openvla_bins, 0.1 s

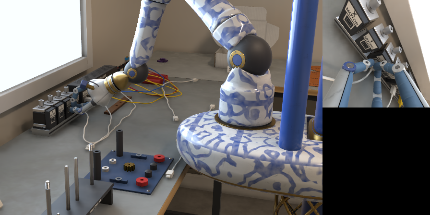R -281 -3 1530, -82 42 39, 1 -67 74, 4, tips 0 -13 145, 0 1 139, -11 11 145. Base. Camera 527, 2 -95 -31

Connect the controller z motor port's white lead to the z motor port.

128 128 128 128 128 128 0 128 123 130 128 128 128 123 136 132 128 128 128
